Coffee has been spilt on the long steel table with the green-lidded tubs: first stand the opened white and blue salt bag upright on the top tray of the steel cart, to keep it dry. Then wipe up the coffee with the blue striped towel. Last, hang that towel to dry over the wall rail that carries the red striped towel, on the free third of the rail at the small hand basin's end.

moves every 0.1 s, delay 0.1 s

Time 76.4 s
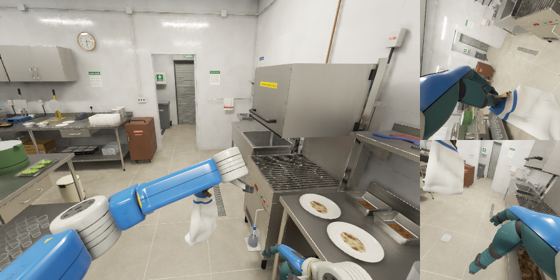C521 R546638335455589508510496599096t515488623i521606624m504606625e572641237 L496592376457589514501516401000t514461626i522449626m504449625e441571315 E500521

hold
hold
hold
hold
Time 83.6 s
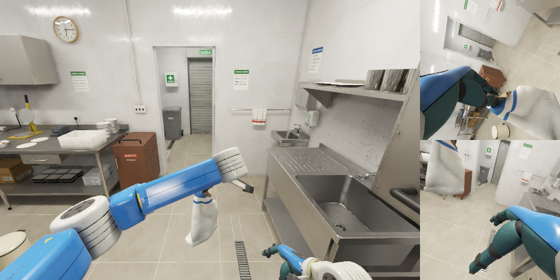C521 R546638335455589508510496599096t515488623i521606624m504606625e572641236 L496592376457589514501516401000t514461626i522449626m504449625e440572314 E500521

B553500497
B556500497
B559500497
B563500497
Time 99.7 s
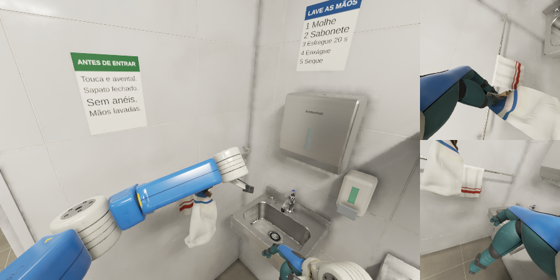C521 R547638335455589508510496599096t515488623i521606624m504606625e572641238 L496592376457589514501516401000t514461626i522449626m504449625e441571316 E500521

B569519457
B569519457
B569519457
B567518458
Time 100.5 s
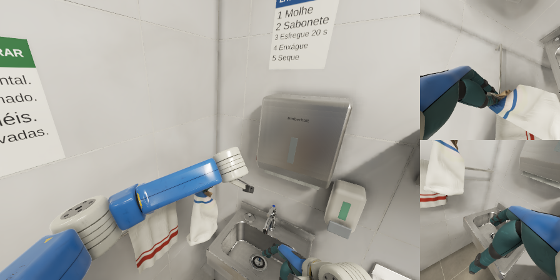C522 R547638335455589508510496599096t515488623i521606624m504606625e573641236 L496592375457589514501516401000t514461626i522449626m504449625e441571314 E500521

B546513471
B539512475
B532509480
B525507484
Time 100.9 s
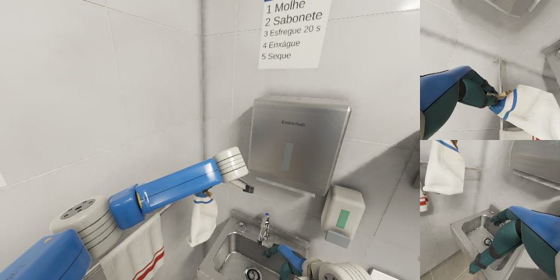C522 R547638334455589508510496599096t515488623i521606624m504606625e573641236 L496593375457589514501516401000t514461626i522449626m504449625e441571314 E500521

B518505489
B510503494
hold
hold
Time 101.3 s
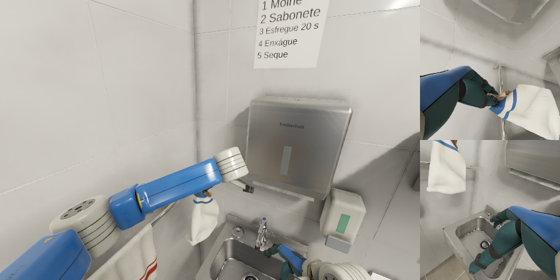C522 R547638334455589508510497599096t515488623i521606624m504606625e573641236 L496593375457589513501516401000t514461626i522449626m504449625e441571314 E500521

hold
hold
hold
hold
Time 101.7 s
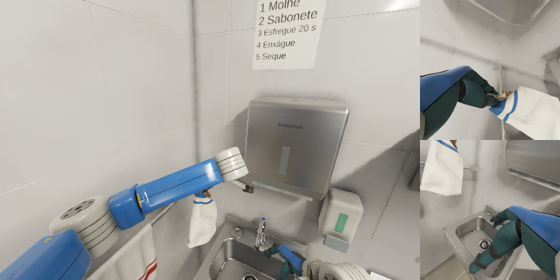C521 R546638335455589508510496599096t515488623i521606624m504606625e572641238 L496592376457589514501516401000t514461626i522449626m504449625e440572316 E500521

hold
hold
hold
hold
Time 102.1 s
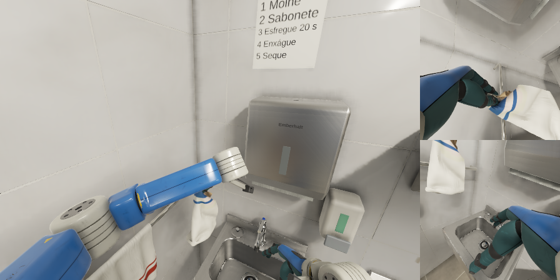C522 R546638335455589508510496599096t515488623i521606624m504606625e572641237 L496592376457589514501516401000t514461626i522449626m504449625e441571315 E500521

hold
hold
hold
hold
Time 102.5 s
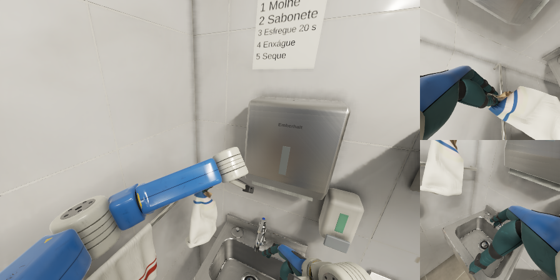C521 R546638335455589508510496599096t515488623i521606624m504606625e572641237 L496592376457589514501516401000t514461626i522449626m504449625e441571315 E500521

hold
hold
hold
hold
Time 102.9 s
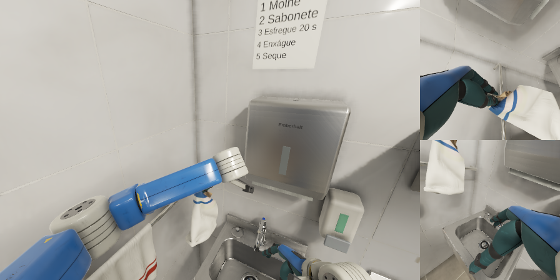C521 R546638335455589508510496599096t515488623i521606624m504606625e572641237 L496592376457589514501516401000t514461626i522449626m504449625e441571315 E500521

hold
hold
hold
hold
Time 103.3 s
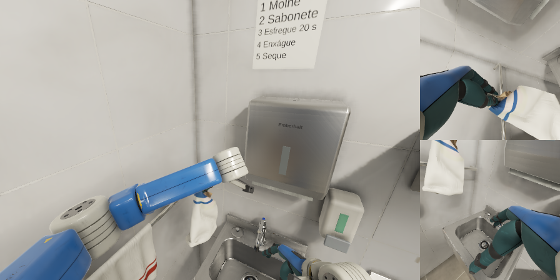C521 R546638335455589508510496599096t515488623i521606624m504606625e572641237 L496592376457589514501516401000t514461626i522449626m504449625e441571315 E500521

hold
hold
hold
hold
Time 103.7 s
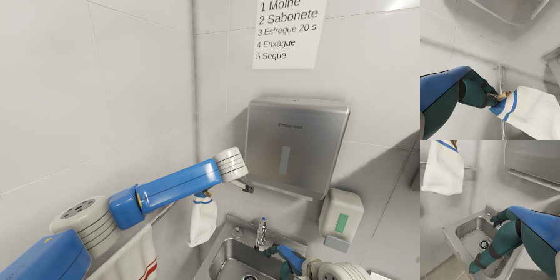C521 R546638335455589508510496599096t515488623i521606624m504606625e572641237 L496592376457589514501516401000t514461626i522449626m504449625e441571315 E500521

hold
hold
hold
hold
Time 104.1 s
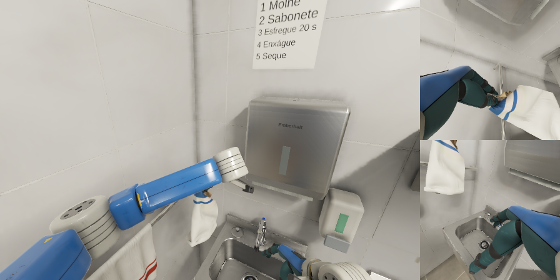C521 R546638335455589508510496599096t515488623i521606624m504606625e572641237 L496592376457589514501516401000t514461626i522449626m504449625e441571315 E500521

hold
hold
hold
hold
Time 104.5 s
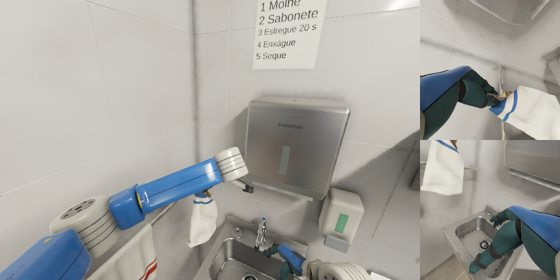C521 R546638335455589508510496599096t515488623i521606624m504606625e572641237 L496592376457589514501516401000t514461626i522449626m504449625e441571315 E500521

hold
hold
hold
hold
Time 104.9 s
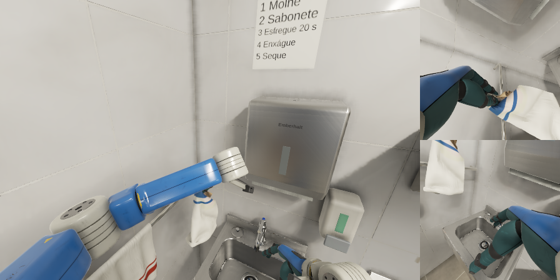C521 R546638335455589508510496599096t515488623i521606624m504606625e572641237 L496592376457589514501516401000t514461626i522449626m504449625e441571315 E500521

hold
hold
hold
hold
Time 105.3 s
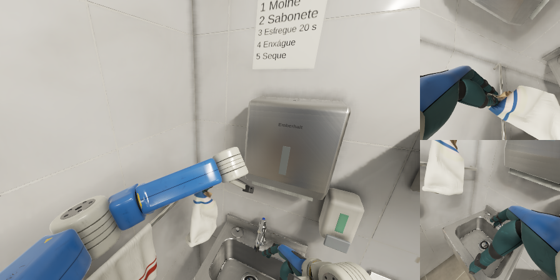C521 R546638335455589508510496599096t515488623i521606624m504606625e572641237 L496592376457589514501516401000t514461626i522449626m504449625e441571315 E500521

hold
hold
hold
hold
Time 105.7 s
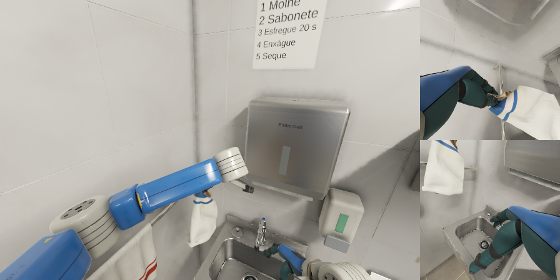C521 R546638335455589508510496599096t515488623i521606624m504606625e572641237 L496592376457589514501516401000t514461626i522449626m504449625e441571315 E500521

hold
hold
hold
hold
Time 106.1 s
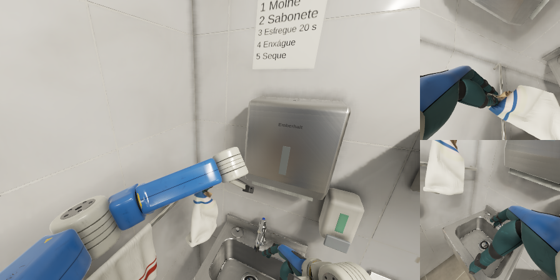C521 R546638335455589508510496599096t515488623i521606624m504606625e572641237 L496592376457589514501516401000t514461626i522449626m504449625e441571315 E500521

L497487505503499499500
L495474512507497499500
L493464518510496498500
L492462520511496498500
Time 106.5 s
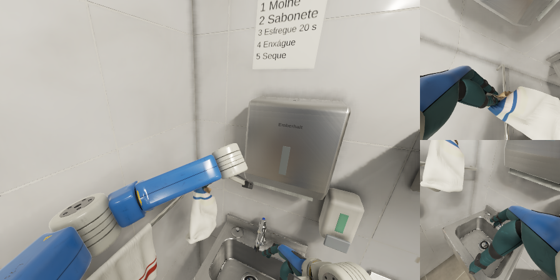C521 R546638335455589508510496599096t515488623i521606624m504606625e572641237 L495588378458589517503520402000t514461626i522449626m504449625e441569315 E500521

L490461523512496498500
L489463524512495498500
L486468526512495498500
L482471528513495498500
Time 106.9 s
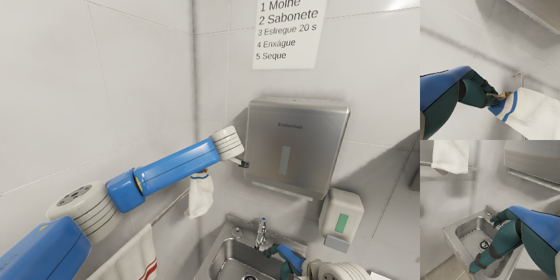C521 R546638335455589508510496599096t515488623i521606624m504606625e572641237 L492573388459587527510534407000t514461626i522449626m504449625e442563316 E500521

L477478531512497499500
L474483533510498500500e492491500
L471491533508499500500
L470496532508500500500
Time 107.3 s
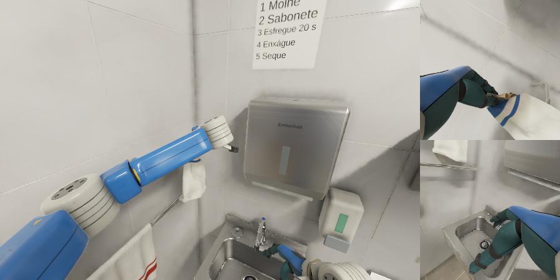C521 R546638335455589508510496599096t515488623i521606624m504606625e572641237 L484564401458582538516548414000t514461625i522449626m504449625e440558316 E500521

L470500531507500500500
L471502529507499501500
L477502523506499501500
L483501516
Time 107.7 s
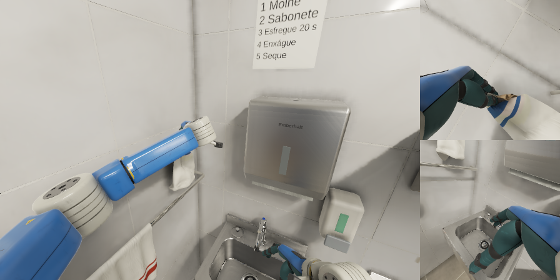C521 R546638335455589508510496599096t515488623i521606624m504606625e572641237 L473564415458578545516556419000t514461625i522448626m504449625e437559316 E500521

L491499507502501500500
L496498501
L499497498501500500500
hold
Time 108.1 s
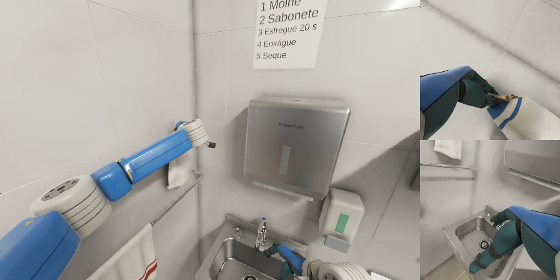C522 R546638335455589508510496599096t515488623i521606624m504606625e572641237 L468564420457577548516559421000t514461625i522448626m504449625e436559315 E500521

hold
hold
hold
hold
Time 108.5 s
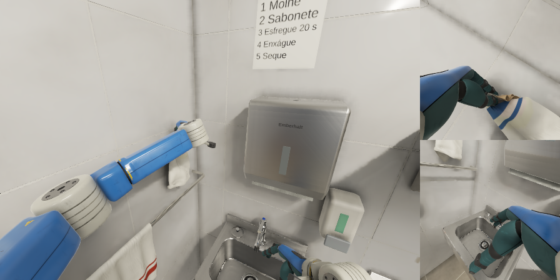C521 R546638335455589508510496599096t515488623i521606624m504606625e572641237 L468564420457576548516559421000t514461625i522448626m504449625e437559316 E500521

hold
hold
hold
hold
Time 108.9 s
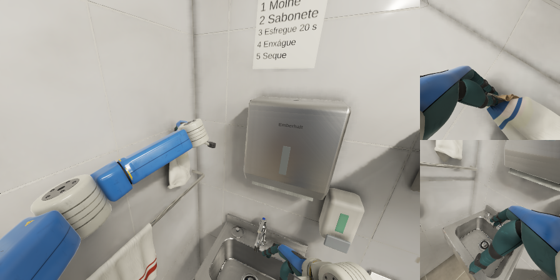C521 R546638335455589508510496599096t515488623i521606624m504606625e572641237 L468564420457576548516559421000t514461625i522448626m504449625e437559316 E500521

hold
hold
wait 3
L499504498
L499510498
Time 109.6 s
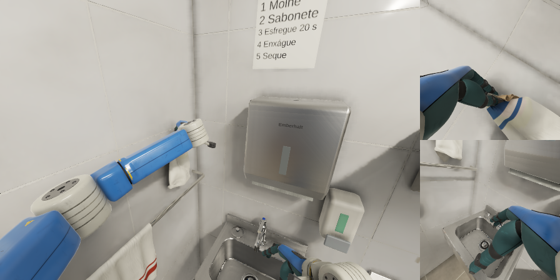C521 R546638335455589508510496599096t515488623i521606624m504606625e572641237 L468564420457576548516559421000t514461625i522448626m504449625e437559316 E500521

L499517498
L500520498
L500523498
L500524498e499510499
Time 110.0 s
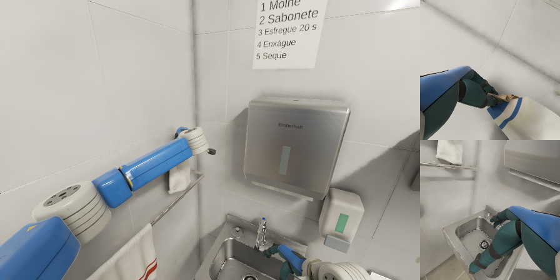C521 R546638335455589508510496599096t515488623i521606624m504606625e572641237 L468572419457576548516559421000t514461625i522448626m504449625e436563315 E500521

L500525498501500500500
L499524497
L499525497
L500525498
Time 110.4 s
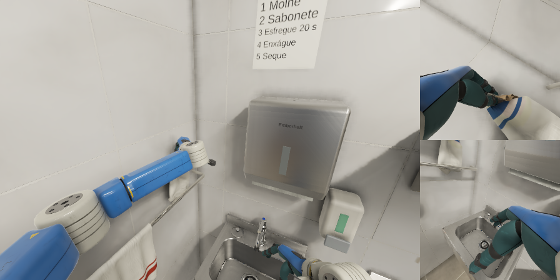C521 R546638335455589508510496599096t515488623i521606624m504606625e572641237 L468582419457576549516560421000t514461625i522448626m504449625e435568315 E500521

L500525498
L500523498
L499521498
L499516498
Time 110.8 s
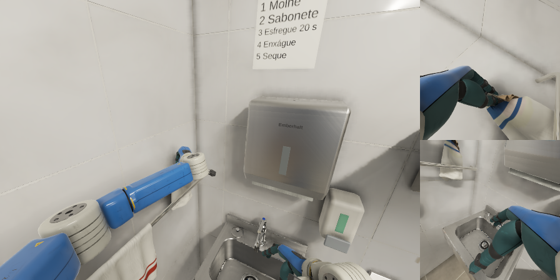C521 R546638335455589508510496599096t515488623i521606624m504606625e572641237 L469593419457576549516560421000t514461625i522448626m504449625e435573314 E500521

L499509498
L500503498
hold
hold
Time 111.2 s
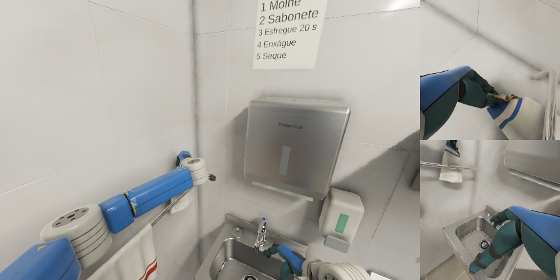C521 R546638335455589508510496599096t515488623i521606624m504606625e572641237 L469597419457576549516560421000t514461625i522448626m504449625e436576313 E500521

hold
hold
hold
L499497498
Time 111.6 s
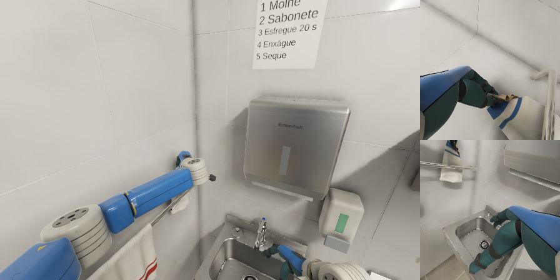C521 R546638335455589508510496599096t515488623i521606624m504606625e572641237 L469597419457576549516560421000t514461625i522448626m504449625e436576314 E500521

hold
hold
L499498498
hold
hold
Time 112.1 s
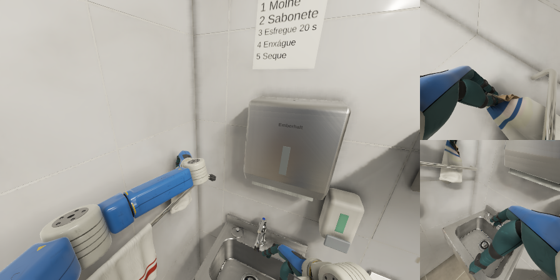C521 R546638335455589508510496599096t515488623i521606624m504606625e572641237 L469596419457576549516560421000t514461625i522448626m504449625e435576314 E500521

hold
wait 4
L509497493
L519497487
L527497482e512499502
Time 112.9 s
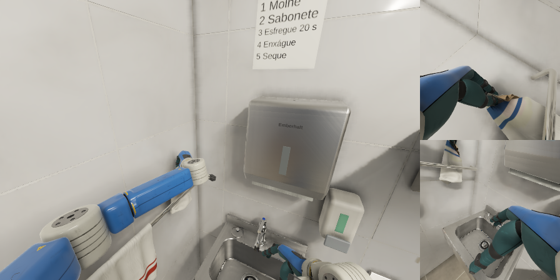C521 R546638335455589508510496599096t515488623i521606624m504606625e572641237 L470596418457576549516560421000t514461625i522448626m504449625e436576314 E500521

L529500481e514499502
L530504481499501501500
L529510481499502502500
L526515482499503503500
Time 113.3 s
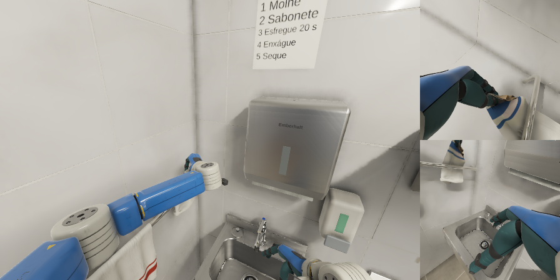C521 R546638335455589508510496599096t515488623i521606624m504606625e572641237 L481597412457576549515560421000t514461625i522448626m504449625e440576314 E500521

L525520483498504504500
L520523485498504504500
L518526487499505504500
L513529489499505503500
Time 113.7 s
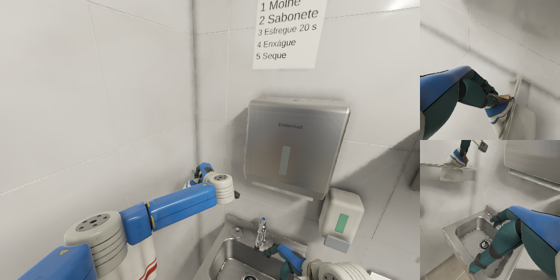C521 R546638335455589508510496599096t515488623i521606624m504606625e572641237 L491605405455575549508558419000t514461625i522449626m504449625e445581313 E500521

L509532491499504503500
L503533494499504503500e502512496
L499534497499505503500
L492534500499505503500
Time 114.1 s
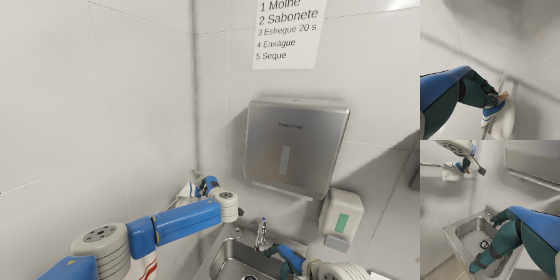C521 R546638335455589508510496599096t515488623i521606624m504606625e572641237 L495618402455573551501558418000t514461625i522449626m504449625e446587311 E500521

L488532502499505503500
L486526503499505503500
L488519503499504502500
L492510501
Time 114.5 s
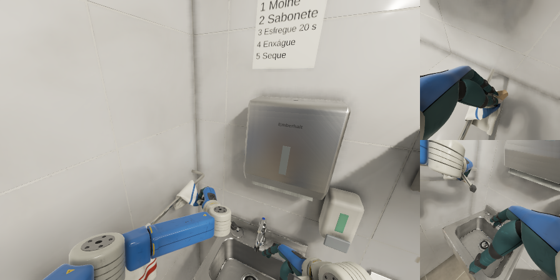C521 R546638335455589508510496599096t515488623i521606624m504606625e572641237 L492631403455572553493556418000t514461625i522449626m504449625e444591309 E500521

L496503500500501501500
hold
hold
hold
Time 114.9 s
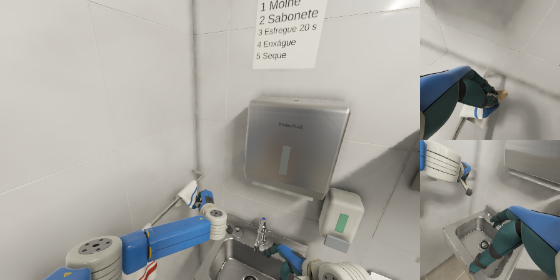C521 R546638335455589508510496599096t515488623i521606624m504606625e572641237 L490634404455571554490556418000t514461625i522449626m504449625e443592309 E500521

hold
hold
hold
hold
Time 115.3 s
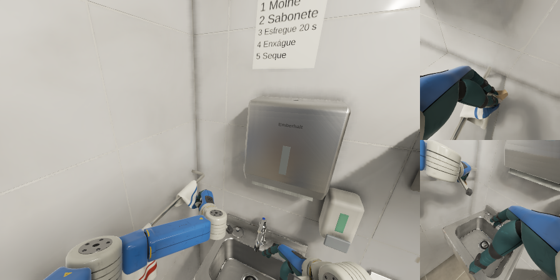C521 R546638335455589508510496599096t515488623i521606624m504606625e572641237 L490634404455572554490556418000t514461625i522449626m504449625e443592309 E500521

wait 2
L503489497501499499500
L506478496501498498500
L509470495501497497500e504487505
L508468495501496498500
L503466498501496497500
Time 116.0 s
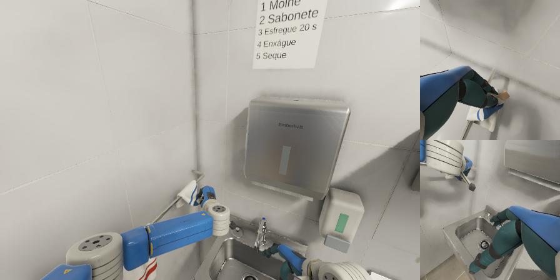C521 R546638335455589508510496599096t515488623i521606624m504606625e572641237 L492627403456572553493557418000t514461625i522449626m504449625e443590310 E500521

L497466501501496497500
L491467505501496497500
L489468506501496497500
L487468507501496497500
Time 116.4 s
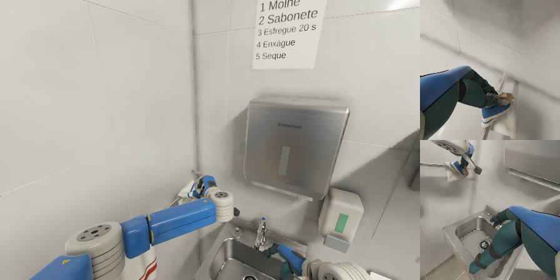C521 R546638335455589508510496599096t515488623i521606624m504606625e572641237 L492614404455573552500558418000t514461625i522449626m504449625e443585312 E500521

L485469507501496497500e495483505
L481473509501496497500
L478478512501496497500
L474483514501497497500
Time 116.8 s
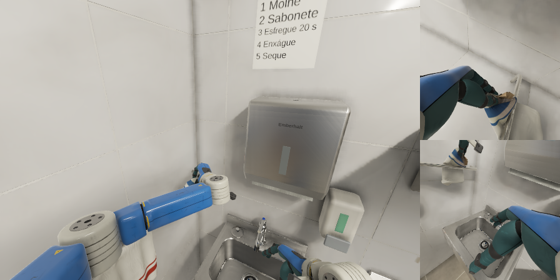C521 R546638335455589508510496599096t515488623i521606624m504606625e572641237 L487603407456574550507559419000t514461625i522449626m504449625e441579313 E500521

L473485515502497497500
L472487515502497497500
L473490514501497497500
L478502511501498498500
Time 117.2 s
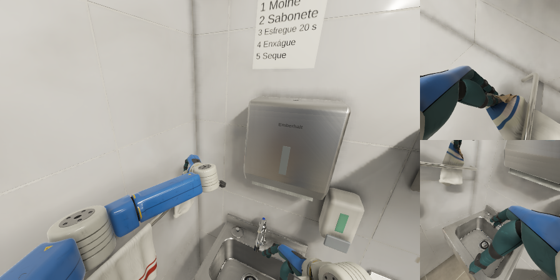C521 R546638335455589508510496599096t515488623i521606624m504606625e572641237 L477597414457575549513560421000t514461625i522449626m504449625e438576314 E500521

L486514506
L501517497501499499500
L515510490
L525504484500501500500
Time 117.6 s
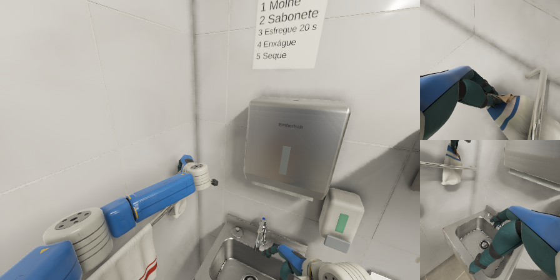C521 R546638335455589508510496599096t515488623i521606624m504606625e572641237 L472601417457576549516560422000t514461625i522449626m504449625e437578313 E500521

L528501482499501502500e512500500
L527505481499502503500e511501500
L525511483499504504500
L521520485498505504500
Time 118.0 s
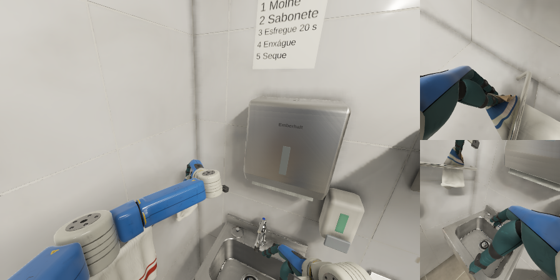C521 R546638335455589508510496599096t515488623i521606624m504606625e572641237 L482603411457576549514560421000t514461625i522449626m504449625e441579313 E500521

L517524487498505504500
L512527489498505505500
L508529491498506505500
L501530495499507505500
